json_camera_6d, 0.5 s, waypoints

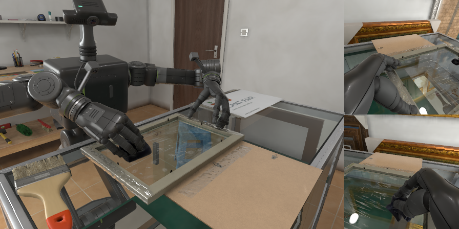R -81 65 530, 55 63 54, 67 5 -74, 6, tips 16 34 125, 20 53 126, 6 56 127, -12 52 121, -27 49 109. L 93 9 691, -49 85 -19, -58 -16 80, 96, tips 16 7 123, 21 -106 124, 4 -106 125, -13 -107 122, -28 -104 102. Camera 296, 1 -93 -36
{"right": {"position": [-0.081, 0.065, 0.530], "rotation": [0.497, -0.774, 0.392, 0.667, 0.053, -0.743], "gripper": 0.006, "thumb": [0.016, 0.034, 0.125], "index": [0.020, 0.053, 0.126], "middle": [0.006, 0.056, 0.127], "ring": [-0.012, 0.052, 0.121], "little": [-0.027, 0.049, 0.109]}, "left": {"position": [0.093, 0.009, 0.691], "rotation": [-0.646, -0.505, -0.573, -0.582, -0.161, 0.797], "gripper": 0.096, "thumb": [0.016, 0.007, 0.123], "index": [0.021, -0.106, 0.124], "middle": [0.004, -0.106, 0.125], "ring": [-0.013, -0.107, 0.122], "little": [-0.028, -0.104, 0.102]}}

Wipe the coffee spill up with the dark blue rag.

{"right": {"position": [-0.081, 0.067, 0.530], "rotation": [0.504, -0.774, 0.383, 0.661, 0.061, -0.748], "gripper": 0.000, "thumb": [0.019, 0.069, 0.109], "index": [0.019, 0.033, 0.117], "middle": [0.005, 0.043, 0.121], "ring": [-0.012, 0.050, 0.120], "little": [-0.028, 0.049, 0.109]}, "left": {"position": [0.093, 0.014, 0.692], "rotation": [-0.643, -0.500, -0.580, -0.588, -0.163, 0.792], "gripper": 0.096, "thumb": [0.012, 0.006, 0.123], "index": [0.021, -0.106, 0.124], "middle": [0.004, -0.106, 0.125], "ring": [-0.014, -0.104, 0.122], "little": [-0.028, -0.104, 0.102]}}
